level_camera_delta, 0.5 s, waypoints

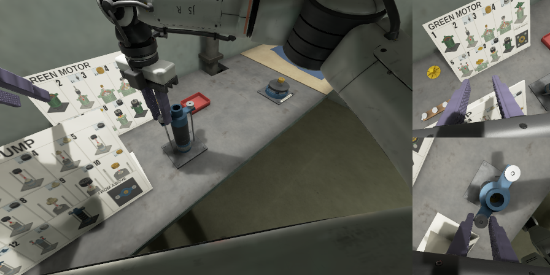R -130 313 317, 0 100 0, 88 0 -48, 30. L -372 194 255, -17 82 54, 95 0 30, 43. Base. Camera 527, 0 79 61, 100 0 0

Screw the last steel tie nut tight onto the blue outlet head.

R500500500500373500500 B500500500
